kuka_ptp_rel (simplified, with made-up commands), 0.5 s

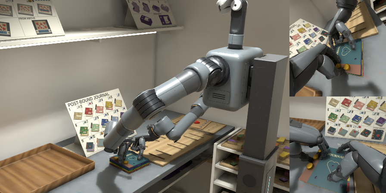R joints 37 12 -88 82 -10 -59 132, 449 181 46, 8 51 -85, 97 -23 -5, 55, tips 19 -2 123, 28 95 125, 6 44 74, -13 41 65. L joints 25 73 -67 88 -47 27 92, 458 262 50, 2 -4 -100, -47 88 -5, 22, tips 16 -27 124, 25 -65 124, 6 -66 124, -13 -40 67. Torso joints 778. Base. Camera -516 1480 806, 55 -79 -27, -82 -58 3

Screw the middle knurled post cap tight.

R: PTP_REL {A1 -0.09, A2 0.19, A3 -0.03, A4 0.37, A5 -0.19, A6 -0.17, A7 0.07}
R: GRIP(52.4)
L: PTP_REL {A1 18.68, A2 -17.11, A3 -8.27, A4 -27.52, A5 -11.79, A6 46.66, A7 -42.39}
L: GRIP(0.0)
L: SET_thumb({thumb_x 3.8, thumb_y -34.7, thumb_z -12.3})
L: SET_index({index_x -1.4, index_y 11.5, index_z -5.1})
L: SET_middle({middle_x 0.0, middle_y 14.3, middle_z -5.9})
L: SET_ring({ring_x 0.0, ring_y 0.2, ring_z -3.6})
